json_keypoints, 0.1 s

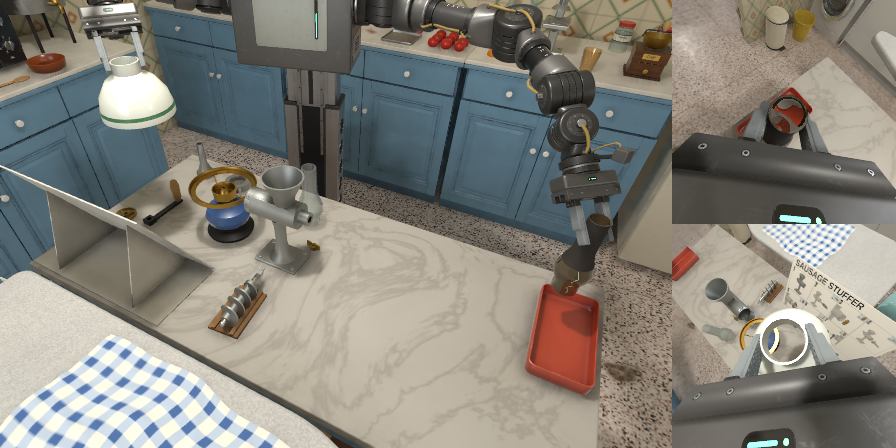R 570 -228 445, 51 41 -75, 63 -78 0, 57. L 676 753 249, 68 30 -67, 41 -91 0, 39. Camera 1358 401 778, -74 -16 -65, -22 98 1
{"right": {"points": [508.7, -277.2, 535.3, 545.8, -197.5, 445.0, 594.6, -257.5, 445.2]}, "left": {"points": [594.1, 716.5, 329.2, 687.7, 725.6, 248.9, 663.5, 779.9, 248.9]}}

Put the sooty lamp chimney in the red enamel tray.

{"right": {"points": [507.9, -277.7, 536.1, 547.9, -201.3, 445.9, 591.2, -254.5, 446.1]}, "left": {"points": [602.1, 740.7, 300.1, 693.6, 755.7, 219.6, 671.3, 802.2, 219.5]}}
